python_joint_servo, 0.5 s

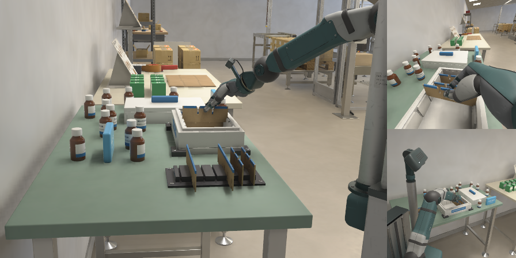R joints -93 34 86 5 60, -11 732 103, -54 46 -70, 66 75 -1, 0, tips 16 40 124, 16 53 126, 7 45 64. Torso joints 492. Base. Camera -971 -223 393, 66 70 -26, 73 -68 2
arm.servo_j([-1.618, 0.588, 1.509, 0.080, 1.045])
arm.gripper.move(0.000)
arm.move_thumb(0.016, 0.040, 0.124)
arm.move_index(0.016, 0.053, 0.126)
arm.move_middle(0.007, 0.045, 0.064)
torso.move(0.492)
base.move(0.000, 0.000, 0.000)

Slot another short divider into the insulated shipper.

arm.servo_j([-1.622, 0.640, 1.530, 0.009, 1.047])
arm.move_thumb(0.016, 0.047, 0.122)
arm.move_index(0.018, 0.046, 0.123)
